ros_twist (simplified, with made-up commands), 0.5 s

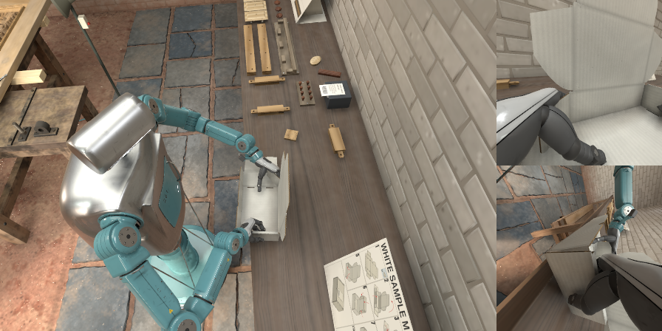R 443 -112 869, 57 -12 -81, 12 99 -6, 3, tips 15 34 124, 21 52 125, 5 54 121. L 500 99 858, -2 -73 -68, -98 14 -12, 85, tips 20 3 124, 21 -97 125, 4 -97 125. Base. Camera 443 -566 2058, -2 55 -83, 100 -5 -6

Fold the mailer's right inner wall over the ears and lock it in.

right_twist: {linear: {x: 0.000, y: 0.001, z: -0.008}, angular: {x: -0.10, y: 0.01, z: 0.01}}
right_gripper: {position: 0.000}
right_thumb: {thumb_x: -0.008, thumb_y: 0.005, thumb_z: -0.003}
right_index: {index_x: 0.001, index_y: 0.006, index_z: 0.005}
right_middle: {middle_x: 0.000, middle_y: 0.006, middle_z: 0.004}
left_twist: {linear: {x: 0.000, y: 0.000, z: 0.000}, angular: {x: 0.00, y: 0.00, z: 0.00}}
left_gripper: {position: 0.069}
left_thumb: {thumb_x: 0.000, thumb_y: -0.002, thumb_z: 0.002}
left_index: {index_x: 0.000, index_y: 0.000, index_z: 0.000}
left_middle: {middle_x: 0.000, middle_y: 0.000, middle_z: 0.000}
cmd_vel: {linear: {x: 0.000, y: 0.000}, angular: {z: 0.000}}
